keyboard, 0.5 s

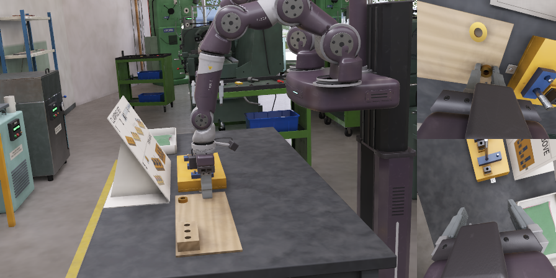R -22 303 1824, -6 87 -48, -100 -6 0, 94. L -35 487 1323, 0 100 0, -8 0 100, 27. Base. Camera 506, -1 24 97, 100 6 0

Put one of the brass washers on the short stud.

L> r10 x8
